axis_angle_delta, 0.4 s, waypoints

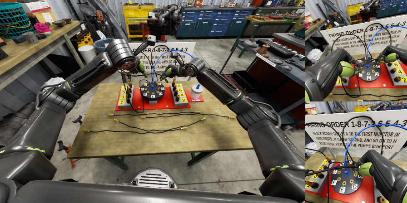R 616 -21 191, 1 64 -77, 100 -2 0, 0, tips 11 42 125, 17 49 125, 6 45 63, -10 43 56, -22 42 51. L 540 70 268, 22 -38 -90, -91 -41 -5, 0, tips 16 -38 125, 18 -54 126, 6 -43 67, -10 -40 60, -21 -40 54. Base. Head 3 49. Camera 102 4 570, 65 4 -76, 6 -100 0

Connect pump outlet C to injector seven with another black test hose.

right position: 0.0 0.0 0.0; gripper: 1.5; thumb: 0.3 -1.8 0.0; index: -0.2 2.0 0.1; middle: 0.0 -0.1 0.8; ring: 0.0 -0.2 0.8; little: 0.1 -0.3 0.7
left thumb: 0.1 -2.4 -1.0; index: 0.2 2.4 -1.1; middle: 0.0 -0.1 -0.4; ring: 0.0 -0.1 -0.2; little: 0.0 -0.1 -0.2
head: -0.2 0.0
